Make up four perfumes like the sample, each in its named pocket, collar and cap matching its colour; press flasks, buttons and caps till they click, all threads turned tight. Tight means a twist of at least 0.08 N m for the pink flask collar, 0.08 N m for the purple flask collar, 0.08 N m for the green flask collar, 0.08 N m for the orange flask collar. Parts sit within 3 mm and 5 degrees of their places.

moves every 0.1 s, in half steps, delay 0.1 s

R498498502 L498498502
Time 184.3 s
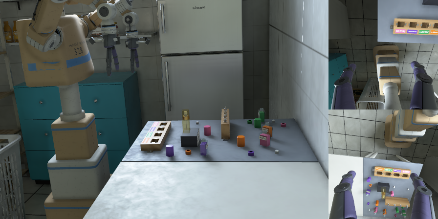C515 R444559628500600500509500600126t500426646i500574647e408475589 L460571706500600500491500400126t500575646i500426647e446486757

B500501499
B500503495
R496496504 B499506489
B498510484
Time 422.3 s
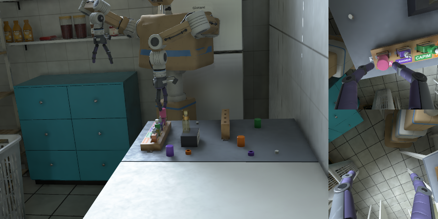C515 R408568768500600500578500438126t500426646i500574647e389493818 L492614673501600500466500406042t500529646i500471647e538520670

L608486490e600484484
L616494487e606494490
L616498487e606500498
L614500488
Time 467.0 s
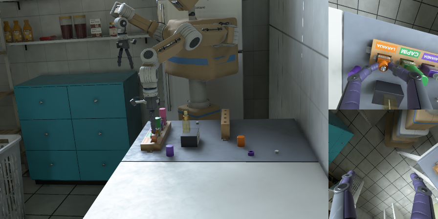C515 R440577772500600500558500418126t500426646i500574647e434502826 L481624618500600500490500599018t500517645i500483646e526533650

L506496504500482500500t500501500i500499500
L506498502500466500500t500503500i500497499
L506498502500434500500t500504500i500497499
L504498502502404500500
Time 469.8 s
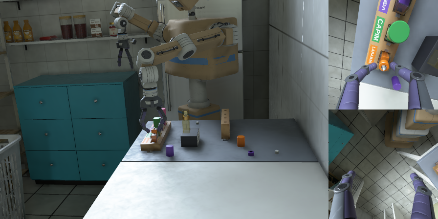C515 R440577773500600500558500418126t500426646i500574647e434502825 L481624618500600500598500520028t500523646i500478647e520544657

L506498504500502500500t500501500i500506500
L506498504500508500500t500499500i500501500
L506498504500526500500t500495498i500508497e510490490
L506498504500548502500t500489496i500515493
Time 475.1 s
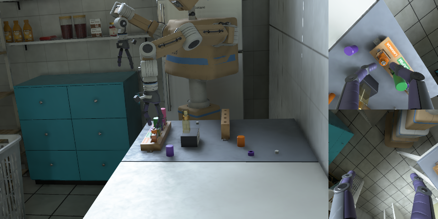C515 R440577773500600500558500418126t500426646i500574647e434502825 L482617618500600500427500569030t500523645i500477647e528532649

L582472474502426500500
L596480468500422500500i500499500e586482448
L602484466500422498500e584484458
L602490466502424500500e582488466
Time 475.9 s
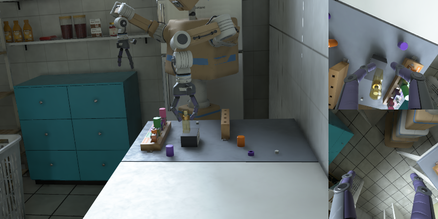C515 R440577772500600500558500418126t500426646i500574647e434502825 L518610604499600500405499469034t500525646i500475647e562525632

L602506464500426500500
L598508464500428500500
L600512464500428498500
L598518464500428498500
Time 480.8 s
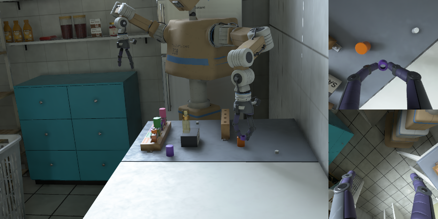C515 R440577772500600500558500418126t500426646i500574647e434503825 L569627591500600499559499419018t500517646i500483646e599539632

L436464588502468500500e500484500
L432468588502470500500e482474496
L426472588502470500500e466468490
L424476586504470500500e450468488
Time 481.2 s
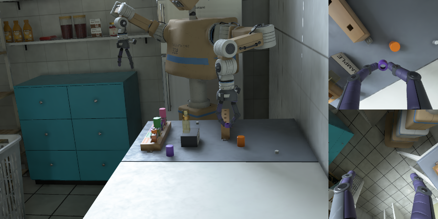C515 R440577772500600500558500418126t500426646i500574647e434502825 L556619609500600498575499434018t500517646i500483646e601536633

L422478582504468502500e442468488
L418480580504468502500e426466490
L414482578502470500500e410464492
L414486574502470500500e404464498
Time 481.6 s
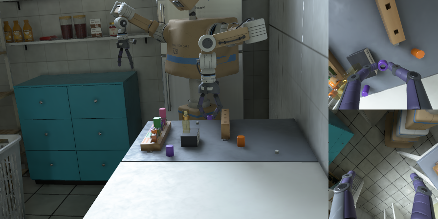C515 R440577772500600500558500418126t500426646i500574647e434502825 L540615625500600499588500453018t500517646i500483646e590529631

L408486570502470502500e400468504
L406488566502470502500e396480510
L406490562502468500500e396488516
L404492558502468500500e394492524
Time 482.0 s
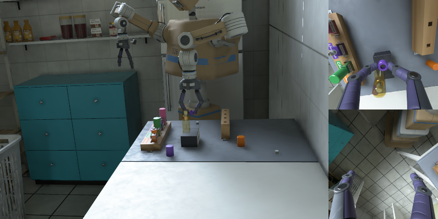C515 R440577772500600500558500418126t500426646i500574647e434502825 L521613639500600499596499473018t500517646i500483646e569523631

L404494552502468502500e402494530
L404498548502468502500e404502536
L414500540500470502500
L424504534500470502500
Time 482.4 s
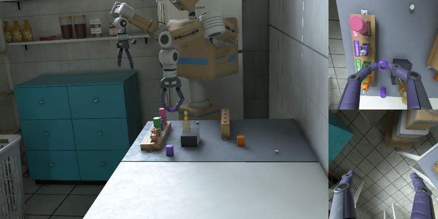C515 R440577772500600500558500418126t500426646i500574647e434502825 L500612650501600500600499496018t500517646i500483646e548522638

L444508524500474502500e442506534
L466516514500480502500e462504524
L486518506498488502500e480508512
L498512502500494502500e492508504
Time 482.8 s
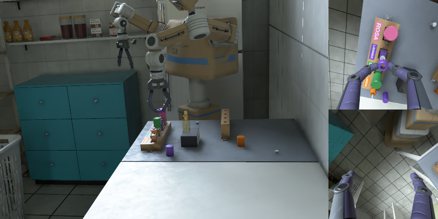C515 R440577773500600500558500418126t500426646i500574647e434502825 L487614656501600500599499515018t500517646i500483646e536523644

hold
hold
L504498500
hold
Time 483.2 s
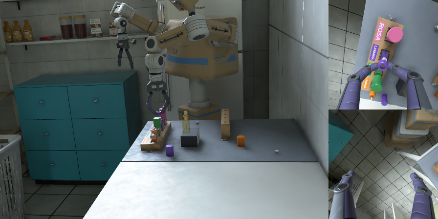C515 R440577773500600500558500418126t500426646i500574647e434502825 L487616656500600500598500518018t500517646i500483646e535524645

hold
L504498498
L506498498
hold
L504498500
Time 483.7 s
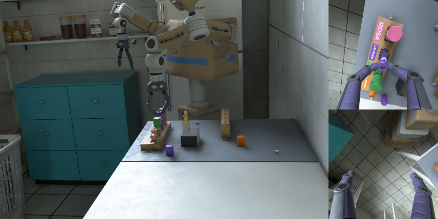C515 R440577773500600500558500418126t500426646i500574647e434502825 L487616655500600500598500518018t500517646i500483646e535524644

L502498500
hold
L502500500
L504506500
L506512502498500500500
L504516502
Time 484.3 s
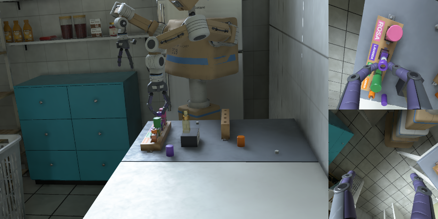C515 R440577773500600500558500418126t500426646i500574647e434502825 L487617655500600500598500518018t500517646i500483646e535524644

L504518502
L502516500
L502514500500500502500
L502510500
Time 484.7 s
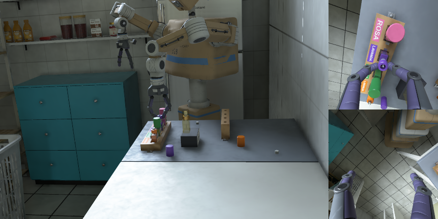C515 R440577773500600500558500418126t500426646i500574647e434502825 L488621655500600499598500518018t500517646i500483646e535527644

L504506500
L504504502
L502502502500510500500t500487495i500517494
L500498500500532500500
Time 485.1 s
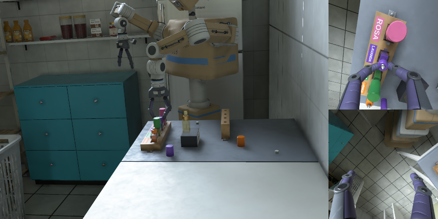C515 R440577773500600500558500418126t500426646i500574647e434502825 L488623655500600500598500518015t500516646i500485645e535528644

L500498500500560500500
L502500500500588500500e492484510
L502498500500606500500
L502498500500616500500
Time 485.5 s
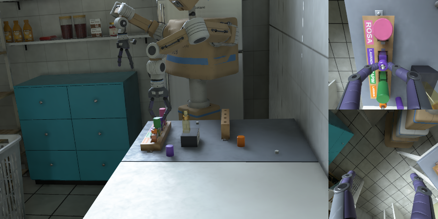C515 R440577773500600500558500418126t500426646i500574647e434502825 L488623655500600500598500478016t500517646i500484646e534526645

L502500500500616500500e494494506
L502500500500616500500e496502502
L502500500500614500500
L502500500500612500500e496504502
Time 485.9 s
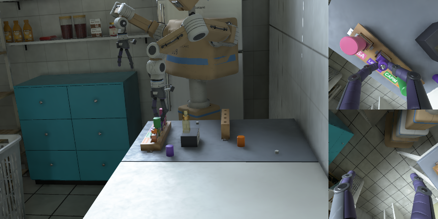C515 R440577773500600500558500418126t500426646i500574647e434502825 L487623655500600500548500412017t500517646i500483646e534524646

L504500500498614500500
L502500500498616500500e498506500
L502498498500614500500e496512500
L502500498500614500500
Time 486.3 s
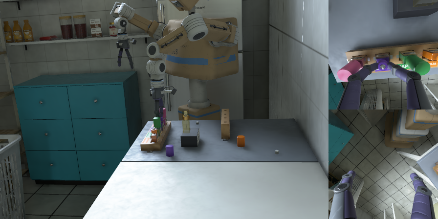C515 R440577773500600500558500418126t500426646i500574647e434502825 L487623655500600500468500405017t500517646i500483647e533524646

L502500498500614500500e494502504
L502500500498616500500e496504502
L502500500498616500500e498506500
L502500500500616500500
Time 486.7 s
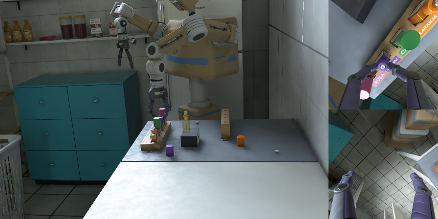C515 R440577773500600500558500418126t500426646i500574647e434502825 L487623655500600500409500459018t500516646i500482647e533524646

L502500498500616500500e496504502
L502500498500614500500
L502500500500614502500e498506500
L502500500498616502500e498506500
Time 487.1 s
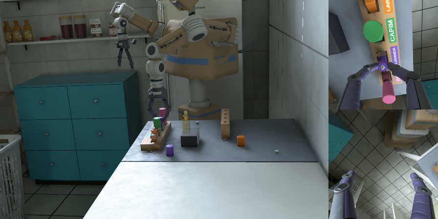C515 R440577773500600500558500418126t500426646i500574647e434502825 L487623655501600500409501541018t500516646i500482647e533524646

L502500498500616502500e498506500
L502500500500614500500
L502500500500614500500
L502500500500614500500
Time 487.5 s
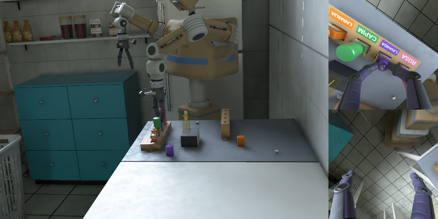C515 R440577773500600500558500418126t500426646i500574647e434502825 L487624655500600500469500595018t500517646i500482647e533524647

L502500500500604500500
L502498500500584500500
L502498500500554502500
L500500500500526502500
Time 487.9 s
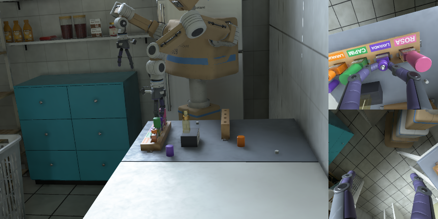C515 R440577773500600500558500418126t500426646i500574647e434502825 L488623655501600499540500592018t500517646i500483647e531520649

hold
hold
L500498498500498500500t500490496i500516494
L502496498500494500500t500496498i500506498
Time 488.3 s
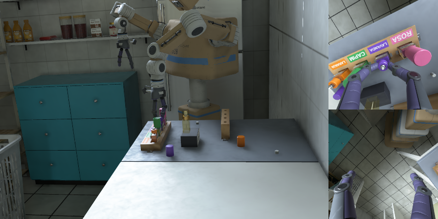C515 R440577773500600500558500418126t500426646i500574647e434502825 L488624655500600499551501586018t500517646i500483647e532519649

L502496498500480500500t500501500i500499500
L502498500500460500500t500502500i500497500
L502498500500428500500t500504500i500495500
L502498500500400502500i500495500
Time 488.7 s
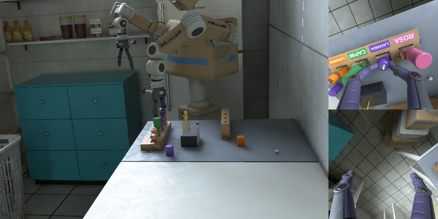C515 R440577773500600500558500418126t500426646i500574647e434502825 L488623655500600500538500592022t500520646i500482647e532520648

L502498502500388502500i500497500
L502498502500386500500
L502498502500384500500t500501500
L504498500500384500500
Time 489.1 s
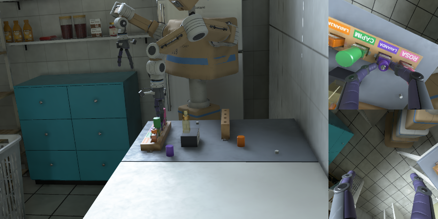C515 R440577772500600500558500418126t500426646i500574647e434502825 L487623655500600500464500593029t500523646i500477647e533524646

L504498500500386500500
L502498500500384500500
L502498502500384500500
L502496502500386500500
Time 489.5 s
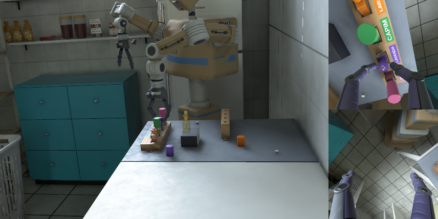C515 R440577773500600500558500418126t500426646i500574647e434502825 L487624655500600500406500535029t500523646i500477647e534529644

L504498502500384500500e500506498
L504498500500384500500
L502498500500386500500e498502500
L502498502500386500500e496498502
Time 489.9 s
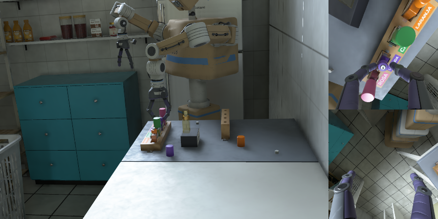C515 R440577773500600500558500418126t500426646i500574647e434502825 L487623655500600500411500454029t500523646i500477647e535532643

L502496502498386500500
L502498502500386500500e494502506
L504498500500384500500e496496504
L502496500500386500500e494496506
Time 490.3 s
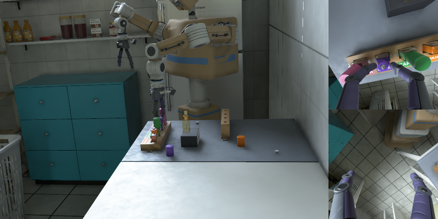C515 R440577773500600500558500418126t500426646i500574647e434502825 L487624655500600500474500403029t500523646i500477647e535532643

L502496500500386500500
L502498502500384500500e494502504
L504498500500384502500e498498502
L502498502500384502500e496496504
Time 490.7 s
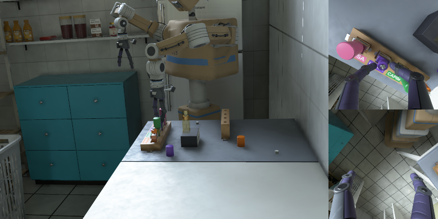C515 R440577772500600500558500418126t500426646i500574647e434502825 L487623655500600500553499415029t500523646i500477647e535532643

L504498502500384500500
L502496500500386500500e498500500
L504498500500386500500
L502498502500386502500e498498502
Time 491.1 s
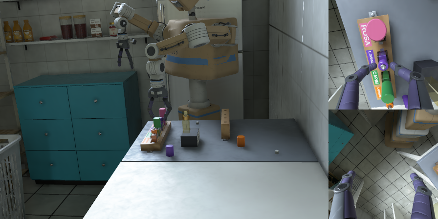C515 R440577773500600500558500418126t500426646i500574647e434502825 L487623655500600500599500484029t500523646i500477647e535532643

L502498500500386502500
L502496500500390500500
L504498500500416500500e498510500
L504498502500444500500t500495500i500505500
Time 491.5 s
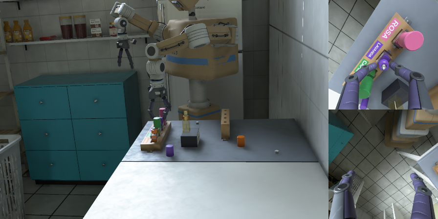C515 R440577773500600500558500418126t500426646i500574647e434502825 L487623655500600500579500561029t500523646i500477647e535533643

L502498502500474500500
Lt500495500i500505500
L502498500500502502500t500499500i500505500
L502498500500506502500t500499500i500501500
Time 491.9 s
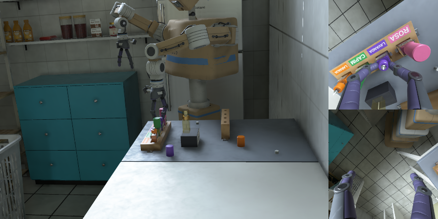C515 R440577773500600500558500418126t500426646i500574647e434502825 L487623655501600500561500579022t500520646i500481647e535533643

L502498500500518500500t500494498i500508497
L502498500500536500500t500488496i500515494
L502498500500568500500t500485494i500519492
L502496500500596500500
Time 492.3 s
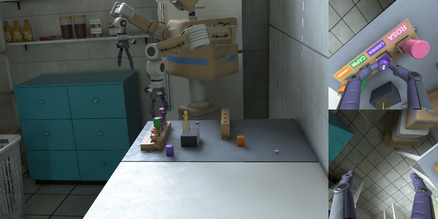C515 R440577773500600500558500418126t500426646i500574647e434502825 L487624655500600500572500570020t500519646i500483646e535533643

L502496502500612500500t500485494e492480508
L502496502500618500500
L502496500500614500500t500486495
L502498500500616500500e492480510
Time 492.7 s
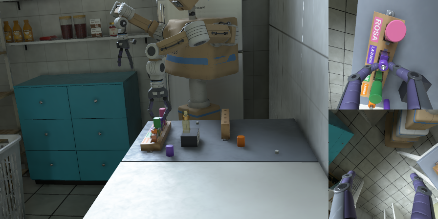C515 R440577772500600500558500418126t500426646i500574647e434502825 L487624655500600500600500502018t500518646i500483646e534530644

L502496500500614500500
L502496500500618500500
L502498500500616500500
L504498500500614500500
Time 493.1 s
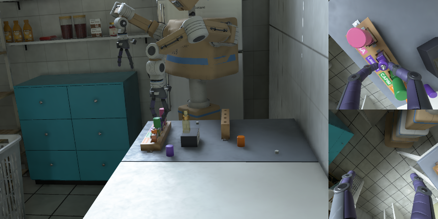C515 R440577773500600500558500418126t500426646i500574647e434502825 L487624655500600500568500427018t500518646i500483646e533525645

L504496500500616500500e498500502
L502496500500616500500
L502498500500616500500e498506500
L502496500500614500500
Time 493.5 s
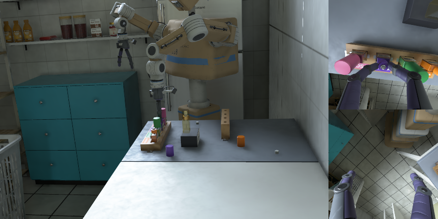C515 R440577773500600500558500418126t500426646i500574647e434502825 L487624655500600500491500400018t500517646i500483646e533524646

L502498500500614500500i500520492e498506500
L502498500500616500500e500508498
L502496500500614502500
L502496500500616502500e498498502
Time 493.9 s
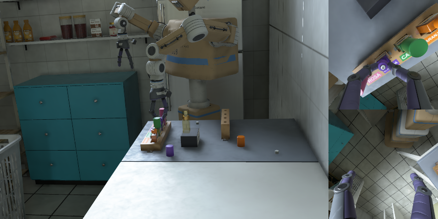C515 R440577773500600500558500418126t500426646i500574647e434502825 L487624655500600500421500438018t500517646i500483646e533525646

L502498500498618500500e496502502
L502498500498618500500e498504500
L502498500500614500500
L502498500500614500500e500500500
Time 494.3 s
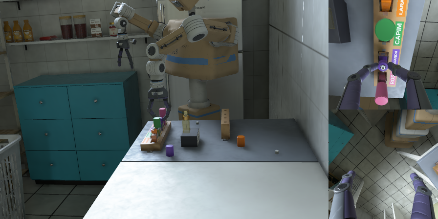C515 R440577773500600500558500418126t500426646i500574647e434502825 L487624655500600500402500518018t500517646i500483646e533525646

L502496500500616500500e498506500
L502496500500616500500e500506498
L502498500500616500500
L502498500500614500500
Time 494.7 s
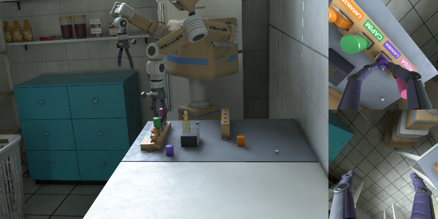C515 R440577773500600500558500418126t500426646i500574647e434502825 L487624655500600500447500585018t500517646i500483646e533525646

L502496500500614500500
L502496498500610500500
L502498498500584500500
L502496500500554500500
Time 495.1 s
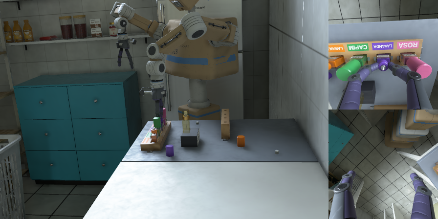C515 R440577773500600500558500418126t500426646i500574647e434502825 L487624655500600499526500596018t500518646i500483646e532521648

L502496500500526500500
hold
hold
Lt500490496i500514494
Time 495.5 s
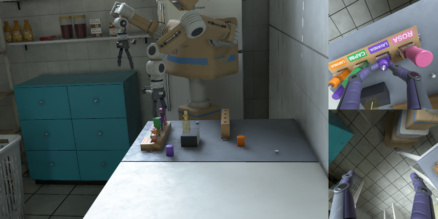C515 R440577773500600500558500418126t500426646i500574647e434502825 L487624655500600499549500587018t500518646i500484646e531520649

L502498500500494502500t500497499i500505499
L502498500500480502500t500501500i500499500
L502496500500462500500t500503500i500497500
L502498502500432500500t500504500i500495500
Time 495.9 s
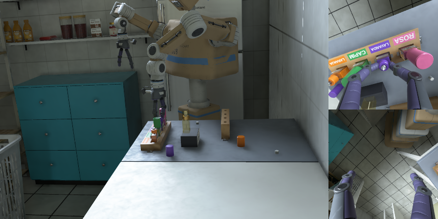C515 R440577773500600500558500418126t500426646i500574647e434502825 L487624655500600499541501591021t500520647i500482647e532520648

L502498502500402500500
L504498500500388500500
L504498500500386500500i500498500
L504498502500384502500
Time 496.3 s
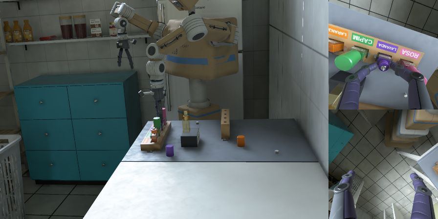C515 R440577773500600500558500418126t500426646i500574647e434502825 L487624655500600500473500596029t500524646i500478647e533524646

L502498502500384502500
L504498500500386500500
L502498500500384500500e498518498
L502498502500386500500
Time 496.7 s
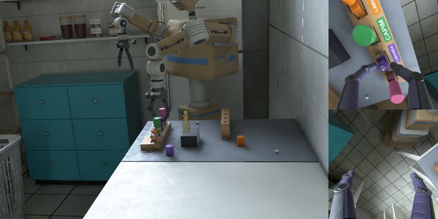C515 R440577773500600500558500418126t500426646i500574647e434502825 L488624655500600500410500544030t500524646i500477647e534529644

L502498502500384500500
L504498502500384500500e500514498
L502498500500386500500e498504500
L502496500500386500500e498502500
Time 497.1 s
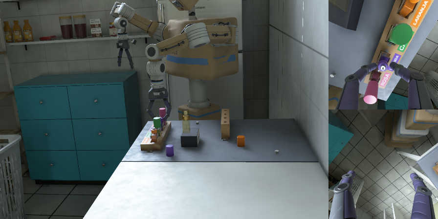C515 R440577773500600500558500418126t500426646i500574647e434502825 L487624655500600500407500464030t500524646i500477647e535532643

L502496502500384500500e496500502
L504498502500384500500e498500500
L502498502500384500500e496500502
L502498500500386500500e498502500
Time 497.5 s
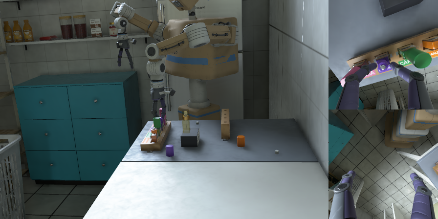C515 R440577773500600500558500418126t500426646i500574647e434502825 L487624655500600500465500406030t500524646i500477647e535532643

L502498500500386500500e496500502
L502496500500386500500e498500500
L502498502500384500500e496500502
L504498502500386500500
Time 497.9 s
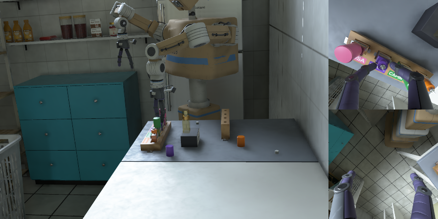C515 R440577773500600500558500418126t500426646i500574647e434502825 L487624655500600500545500411030t500524646i500477647e535532643

L502496502500384500500e498500500
L502498500500386500500
L502498500500386502500e496498506
L504498500500384502500
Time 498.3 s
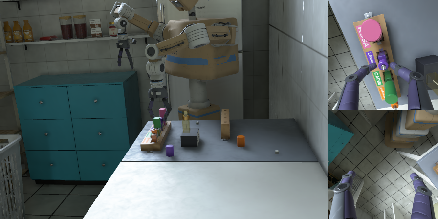C515 R440577773500600500558500418126t500426646i500574647e434502825 L487624655500600500597500474030t500524646i500477647e535532643

L502496502500386500500e496496502
L504498502500386500500
L502496500500390500500e498504500
L502498500500416500500
